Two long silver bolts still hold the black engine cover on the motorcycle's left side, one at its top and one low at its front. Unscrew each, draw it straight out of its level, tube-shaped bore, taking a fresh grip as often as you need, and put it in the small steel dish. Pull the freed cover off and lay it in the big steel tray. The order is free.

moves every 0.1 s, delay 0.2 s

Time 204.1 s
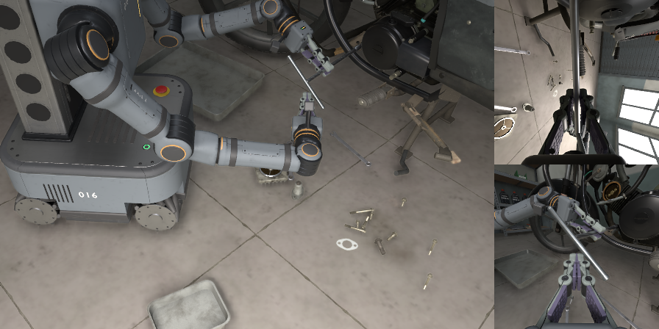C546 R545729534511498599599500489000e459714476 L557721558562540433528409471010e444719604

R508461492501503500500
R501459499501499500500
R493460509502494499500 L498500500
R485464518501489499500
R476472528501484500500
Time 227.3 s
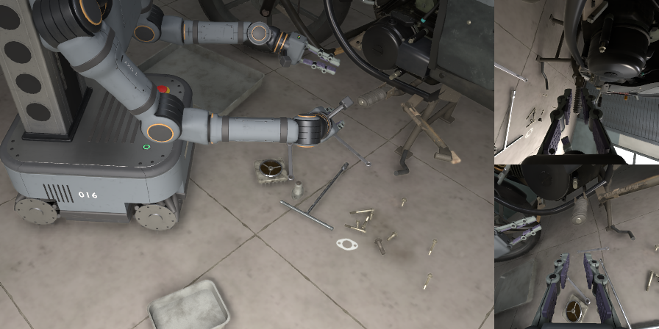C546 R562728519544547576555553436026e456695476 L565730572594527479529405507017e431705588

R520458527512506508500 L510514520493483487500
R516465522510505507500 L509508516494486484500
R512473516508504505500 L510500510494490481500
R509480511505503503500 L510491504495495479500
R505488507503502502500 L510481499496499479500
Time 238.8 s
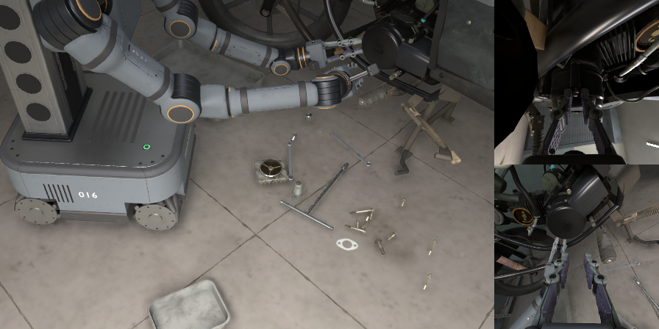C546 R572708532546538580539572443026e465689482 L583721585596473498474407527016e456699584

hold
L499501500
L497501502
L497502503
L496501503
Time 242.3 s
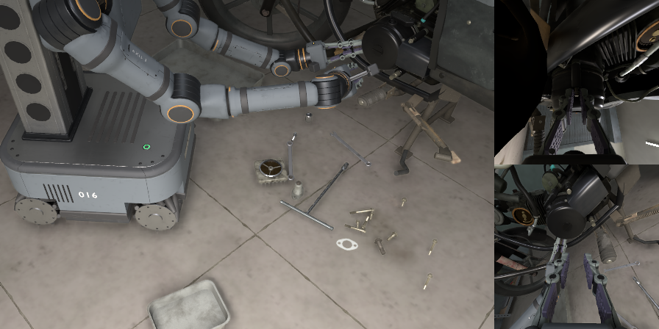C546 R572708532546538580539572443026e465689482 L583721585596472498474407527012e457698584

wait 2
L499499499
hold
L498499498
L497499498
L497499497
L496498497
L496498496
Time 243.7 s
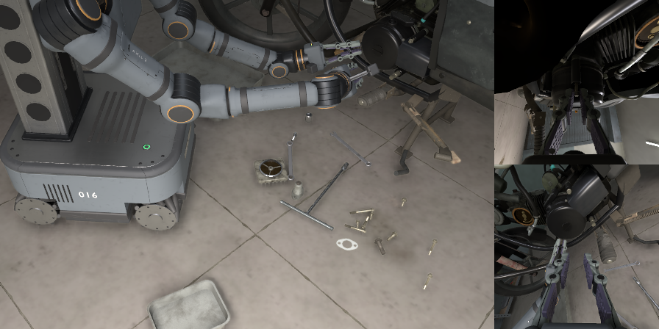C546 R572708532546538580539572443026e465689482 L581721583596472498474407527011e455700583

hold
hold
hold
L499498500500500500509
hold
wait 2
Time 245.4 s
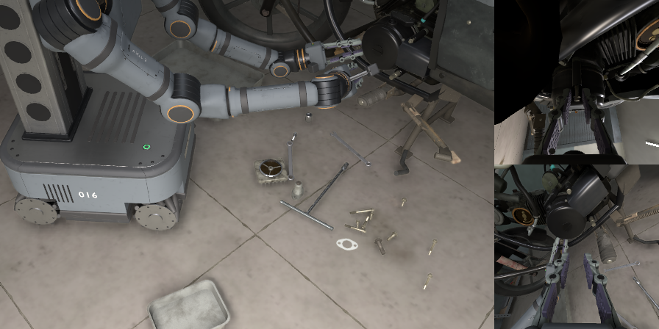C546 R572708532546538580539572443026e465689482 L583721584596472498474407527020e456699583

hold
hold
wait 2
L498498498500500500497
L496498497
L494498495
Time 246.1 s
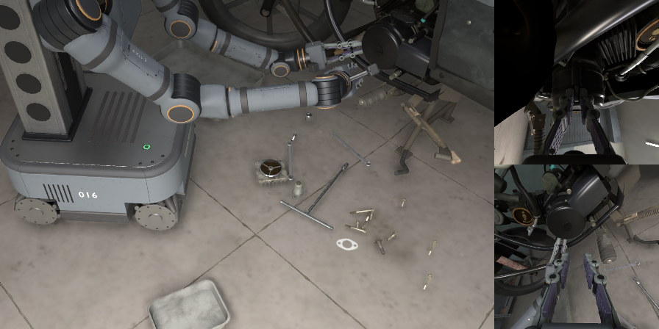C546 R572708532546538580539572443026e465689482 L583721584596472498474407527011e456699583

L493499494
L492499493
L491499492
L490498491
L489499490
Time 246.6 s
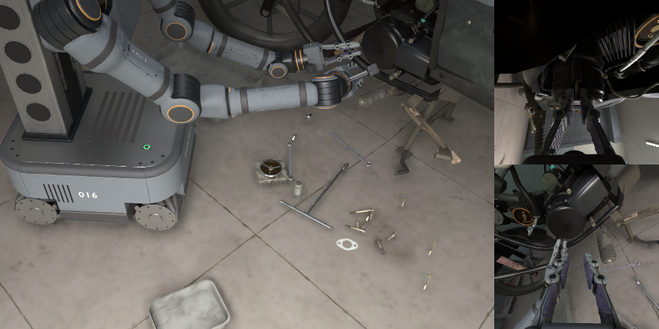C546 R572708532546538580539572443026e465689482 L581721582596473498474407527011e453700583

L489498490
L489499490
L489498490
L490499491
L491498492
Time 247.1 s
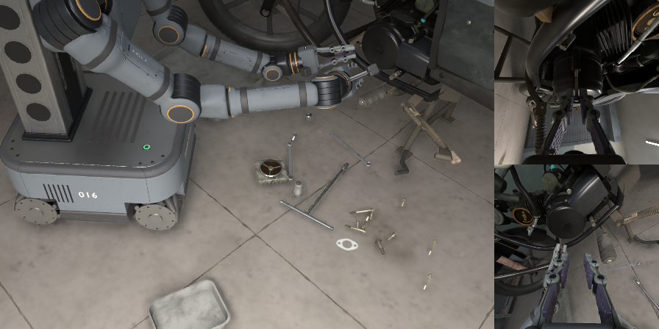C546 R572708532546538580539572443026e465689482 L576721578596473498474407527011e448702581

L492499493
L493499493
L494499495
L496499497
hold
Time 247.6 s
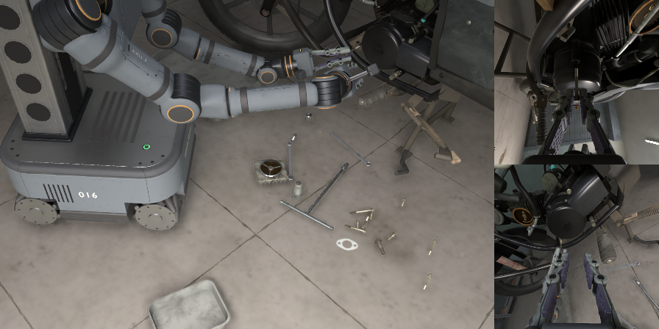C546 R572708532546538580539572443026e465689482 L573721575596472498474407527011e444704579

hold
hold
R499499500500500500494 L498498494501501500500
L495497487503502501500
L492496478504505501500
L490494471506507502500
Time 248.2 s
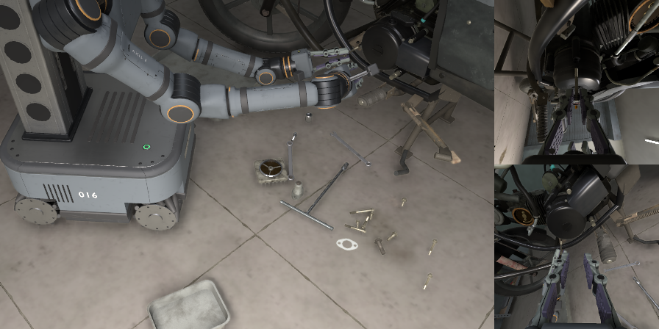C546 R572708532546538580539572443026e465689482 L572721574596472497474407527011e443704578

L488494461508509503500
R500499500 L488493455510511503500
R502499502500500501500 L488493453511512503500
R504500504499499502500 L491493455511513503500
R506500508498498503500 L493493460510512503500
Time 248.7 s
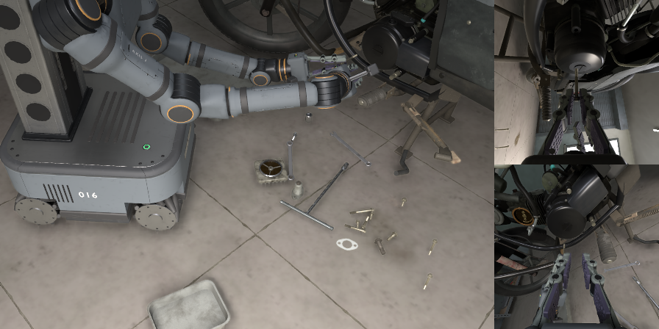C546 R572708532546538580539572443020e465689482 L568720560596477486480404521011e436705574

R508501511498498504500 L495494467508510503500
R508501512498498505500 L497496475506508503500
R508501511498498505500 L498497482505506502500
R506501508498498504500
R504500506 L499498495
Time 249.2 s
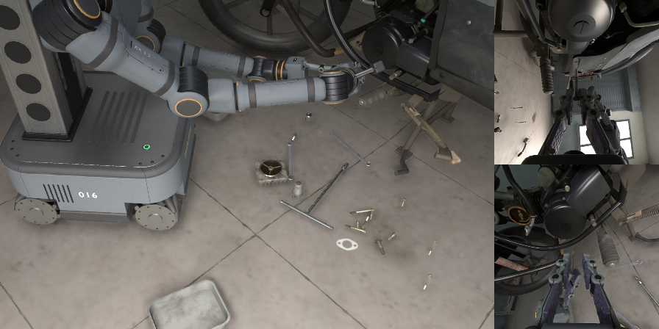C546 R575709535542542580537573443020e470684483 L565717544594484469487401510011e433705569

hold
hold
hold
R500499500
hold
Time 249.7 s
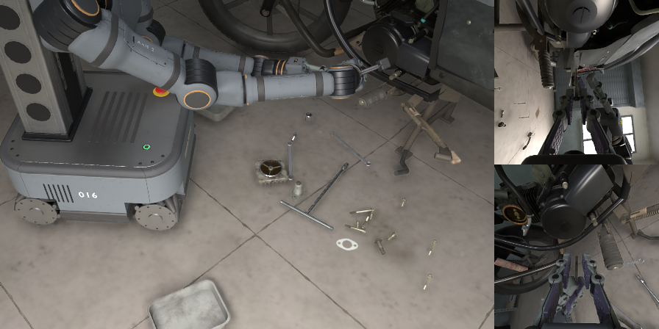C546 R577710538539545580535573442020e474680483 L564717541593486465488401508011e433705568

hold
R499500502
R499502504
R498505508
R498507510
R497508511
R498508510
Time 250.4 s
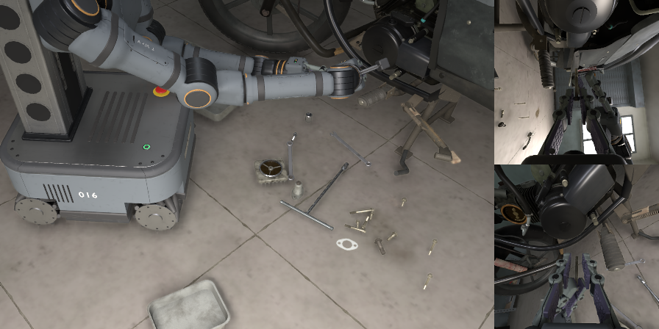C546 R577711540539545580535573442020e474679484 L564717541593486465488401508011e433705568

R498506508
R499504506
hold
R499500501
hold
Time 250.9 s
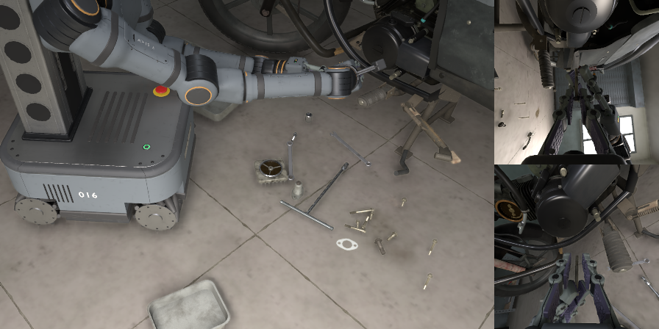C546 R576714543539545580535573442020e474679486 L564717541593486465488401508011e433705568

R499499500500500501480
hold
hold
hold
hold
hold
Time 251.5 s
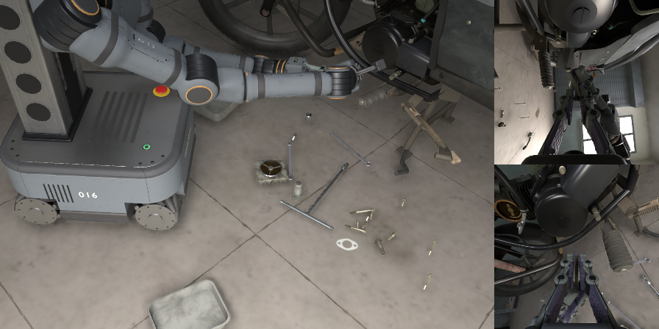C546 R576715544539545580534574442005e474678486 L564717541593486465488401508011e433705568

hold
hold
L500499500500500500508
hold
hold
hold
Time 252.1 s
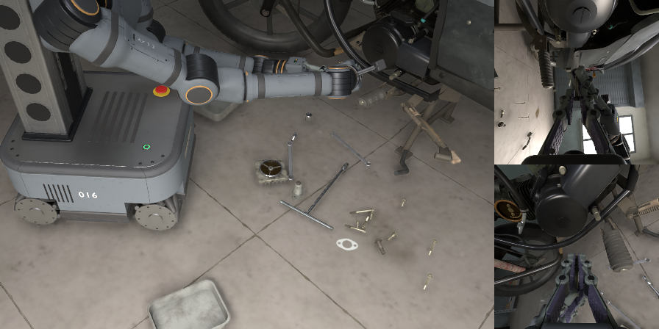C546 R576715544539545580535574442005e474678486 L565717541593486465488401508013e433705568

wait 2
L492500503
R499498499 L487499507501500500500
R497497493499500499500 L490492512503497498500
R495495484 L501481514507494496500
R491493473498499498500 L517467517511490494500
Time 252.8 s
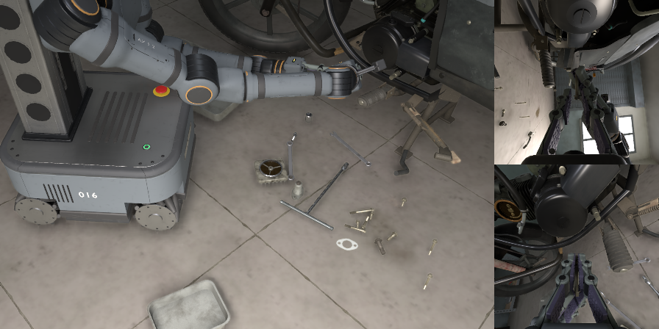C546 R576714544539545580535574442005e474678486 L563717542593486465488401508019e431705569

R488492463498498498500 L529458518514488494500
R483493453496497497500 L538453518516486494500
R478496446495496497500 L542453517516485496500
R472501443494496496500 L543456515517484498500
R469505446494495495500 L542460513516484499500
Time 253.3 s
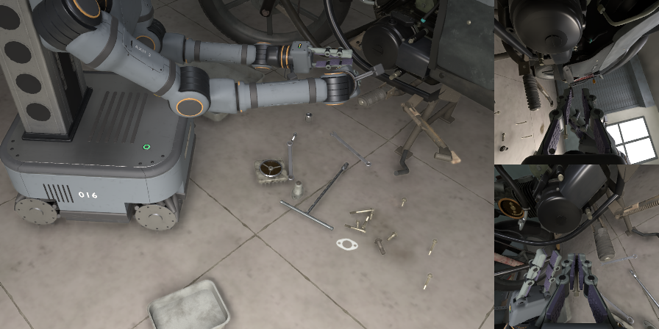C546 R572712532539547579537571440005e469685481 L570705549596484475481402490019e435705569

R471508456495496496500 L535468510514486500500
R477508468496496497500 L526478506511490502500
R481509476496497498500 L520485503509492503500
R483508479497497498500 L517488502508494503500
R481509477496497497500 L518486502508493504500
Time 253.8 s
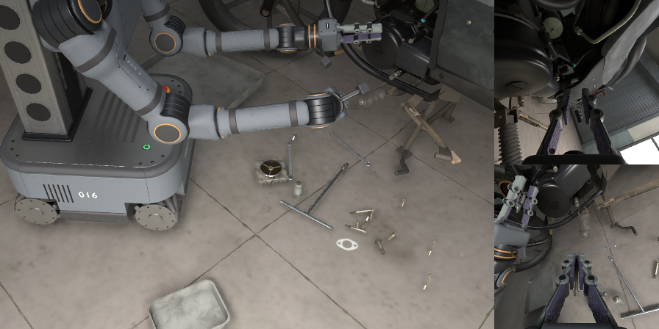C546 R561714511538551577544563437005e459694470 L586690555599486492484408465019e449701566

R474513469495496496500 L522484503511492506500
R467517460494496495500 L527481502514490508500
R462520454493495495500 L528482501516489510500
R460521452493495495500 L526484500516488512500
R460521452492494495500 L523486499516489513500
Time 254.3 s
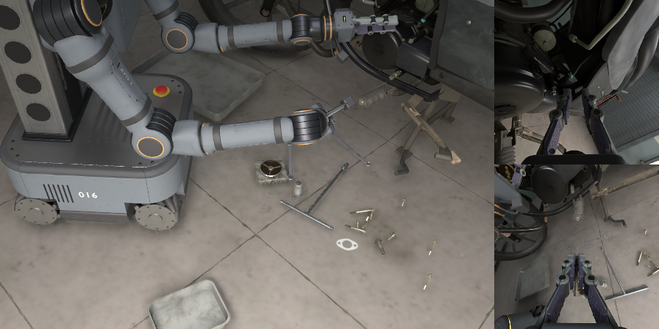C546 R550720497537555575551555434005e446700459 L597683556600494503497415448019e461694562

R460521452492494494500 L519487499516489514500
R460521452492494494500 L515488498516490515500
R460521452492495494500 L512489497516491515500
R459521453492495495500 L508489496515492516500
R459520453492495495500 L506489496515493516500
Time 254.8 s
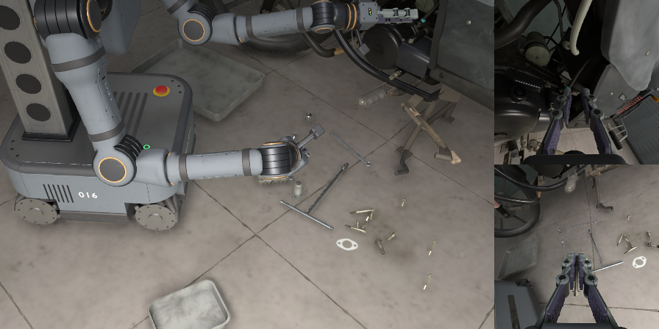C546 R534729478536560572560544433005e433700444 L606678555598509518519429432019e471686558

R459519453493495495500 L503489496515493517500
R459519453493495495500 L501488496514494517500
R458519454493495494500 L498487496514494518500
R457519454492495494500 L496486496513495518500
R457519454492495495500 L494485496513496519500
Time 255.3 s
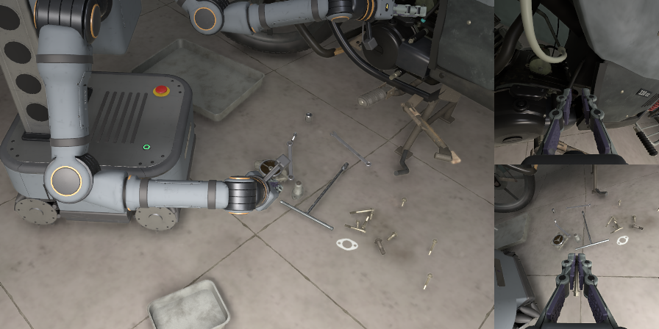C546 R517738458536565567567532433005e416690424 L608674553591526533541453422019e479675553

R457518454492495495500 L492483496512498519500
R456518454492495495500 L492482497510499519500
R456517454492495495500 L492482497509500518500
R456517455492495495500 L493483497507501516500
R457517456492495495500 L493485497505502513500
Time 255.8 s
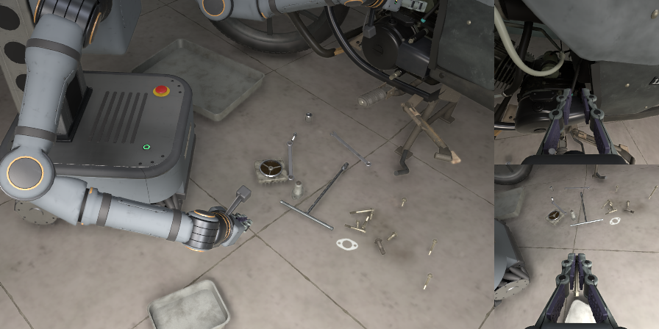C546 R498746438537569562574518436005e404671408 L606668552579542544554482418019e486663550

R458516458493495495500 L494488498503502510500
R462514461493496495500 L496491499502501507500
R467512466494496496500
R473509472495497497500
R480507480497498498500
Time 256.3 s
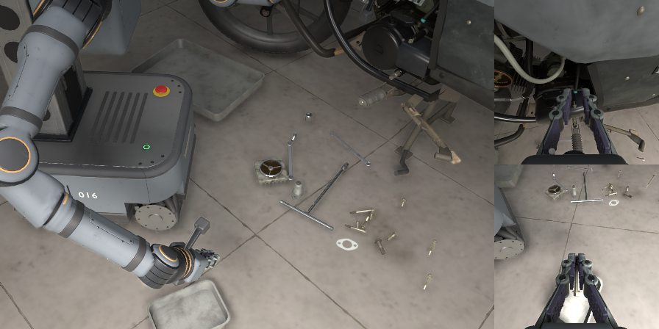C546 R479754418539573557580505440005e403653400 L604662550571553546554500416019e490653549

R486504486498498498500
R492502493
hold
R499498500499500500500
hold
